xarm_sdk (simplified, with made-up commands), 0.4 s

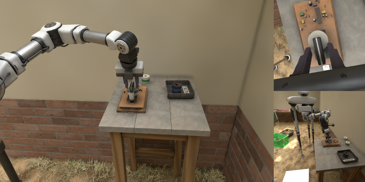R 760 97 105, 13 32 -94, 93 -36 1, 36. Camera 590 -670 496, 21 85 -47, 97 -26 -3
arm.set_servo_cartesian([759.5, 97.1, 104.6, 179.6, -19.9, 69.2])
arm.set_gripper_position(278)

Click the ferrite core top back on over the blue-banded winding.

arm.set_servo_cartesian([750.7, 95.6, 156.8, 179.7, -19.4, 69.2])
arm.set_gripper_position(619)
